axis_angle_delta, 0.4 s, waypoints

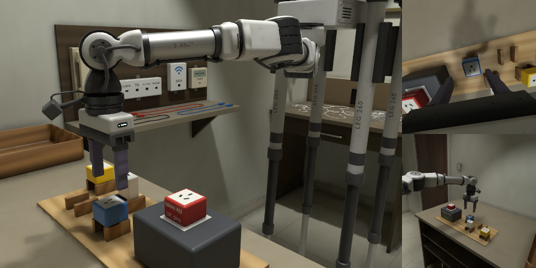R 910 53 128, 0 0 -100, 6 -100 0, 73. Camera 1162 596 368, -63 -73 -27, -75 66 1

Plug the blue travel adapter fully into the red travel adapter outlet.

position: 0.2 -0.9 -1.6; rotation: -0.45 -0.86 0.25 0.2
